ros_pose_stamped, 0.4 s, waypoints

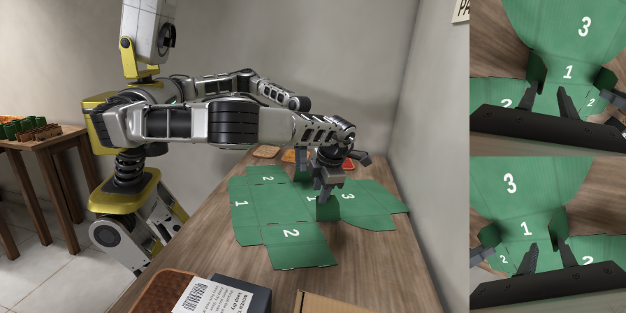R 541 -118 77, -4 30 -95, 13 -94 -30, 38. L 517 51 78, 4 -30 -95, 13 -95 30, 39. Base. Camera 351 -780 465, -7 92 -38, 100 6 -3
right_pose: {position: {x: 0.5414, y: -0.1184, z: 0.0767}, orientation: {x: -0.986, y: -0.069, z: 0.010, w: 0.152}}
right_gripper: {position: 0.0385}
left_pose: {position: {x: 0.5173, y: 0.0514, z: 0.0777}, orientation: {x: 0.986, y: 0.069, z: 0.011, w: 0.150}}
left_gripper: {position: 0.0386}
base: {forward: 0.0000, left: 0.0000, turn_left: 0.000}

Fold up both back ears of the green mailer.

right_pose: {position: {x: 0.5373, y: -0.0905, z: 0.0516}, orientation: {x: -0.976, y: -0.068, z: 0.015, w: 0.208}}
right_gripper: {position: 0.0325}
left_pose: {position: {x: 0.5215, y: 0.0238, z: 0.0515}, orientation: {x: 0.976, y: 0.069, z: 0.014, w: 0.207}}
left_gripper: {position: 0.0316}
base: {forward: -0.0002, left: 0.0000, turn_left: 0.000}
